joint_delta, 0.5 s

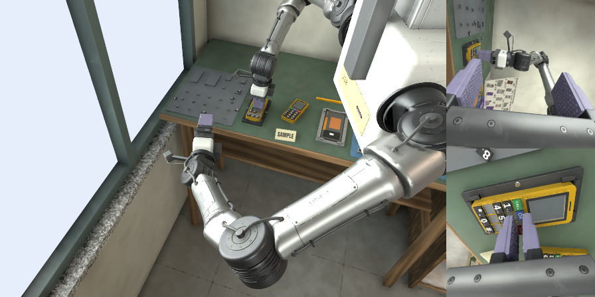R joints 27 79 -75 132 47 -64 -96, 250 -360 908, 1 0 -100, -38 -92 0, 10. L joints 67 25 -105 92 20 31 132, 445 -81 1045, -12 -99 0, 0 0 100, 94. Torso joints 468. Base. Camera 433 661 1787, -3 -67 -74, -100 4 1

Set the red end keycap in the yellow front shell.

R494493495491493502494498 B500500500
